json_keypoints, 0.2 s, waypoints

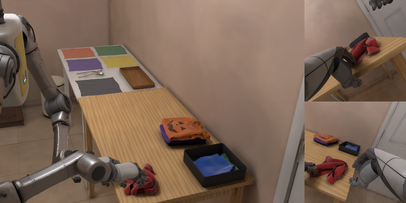R 484 -313 904, 20 37 -91, 97 8 25, 35, tips 14 25 135, 25 76 136, 7 76 135, -11 77 132. L 445 -138 780, 45 7 -89, -88 -13 -45, 51, tips 13 -18 134, 25 -85 135, 6 -86 135, -12 -85 131. Base. Camera 289 -1330 1747, 23 87 -44, 97 -23 4
{"right": {"points": [459.4, -357.5, 1012.5, 457.2, -315.3, 896.9, 510.1, -310.8, 910.6], "thumb": [14.4, 25.3, 134.5], "index": [24.5, 76.3, 135.5], "middle": [6.7, 76.4, 135.4], "ring": [-11.2, 76.5, 131.5]}, "left": {"points": [391.4, -146.3, 887.0, 413.5, -142.9, 763.8, 476.4, -133.7, 796.0], "thumb": [13.1, -17.6, 134.4], "index": [24.8, -84.6, 135.3], "middle": [6.5, -85.5, 135.2], "ring": [-11.7, -84.9, 131.4]}, "base": [0.0, 0.0, 0.000]}

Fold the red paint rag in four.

{"right": {"points": [460.0, -357.6, 1012.2, 457.8, -315.4, 896.6, 510.5, -310.9, 910.1], "thumb": [14.1, 25.0, 134.5], "middle": [6.7, 77.1, 135.5], "ring": [-11.2, 77.3, 131.6]}, "left": {"points": [392.4, -146.1, 885.6, 414.9, -142.5, 762.8, 476.4, -133.6, 794.0], "thumb": [13.5, -18.1, 134.4], "index": [24.8, -83.7, 135.3], "middle": [6.5, -83.4, 135.1], "ring": [-11.6, -84.3, 131.4]}, "base": [-0.1, -0.1, 0.000]}
